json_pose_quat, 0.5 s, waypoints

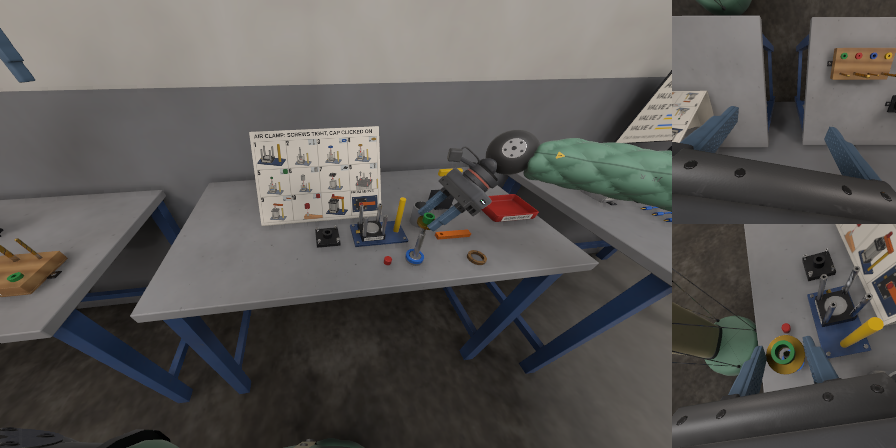R 594 -174 154, -15 62 -77, 97 23 0, 47. L 545 655 448, 0 0 -100, 0 100 0, 110. Base. Camera 143 9 501, 76 8 -65, 10 -99 0
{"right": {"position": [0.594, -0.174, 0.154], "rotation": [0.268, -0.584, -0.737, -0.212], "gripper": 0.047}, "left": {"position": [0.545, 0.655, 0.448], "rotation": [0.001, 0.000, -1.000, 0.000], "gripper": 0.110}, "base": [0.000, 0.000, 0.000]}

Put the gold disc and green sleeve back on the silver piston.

{"right": {"position": [0.594, -0.171, 0.094], "gripper": 0.038}, "left": {"position": [0.546, 0.655, 0.448]}}
